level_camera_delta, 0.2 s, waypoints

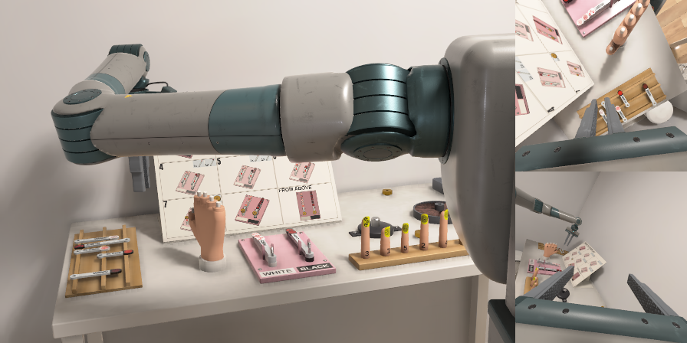R 517 156 1238, -90 7 44, 38 -40 84, 128. L -263 353 1248, 1 100 -1, -17 0 -98, 18. Camera 498, -1 26 97, 100 4 0

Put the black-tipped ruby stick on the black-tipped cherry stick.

R500500500500500500500 L447521499501477502500
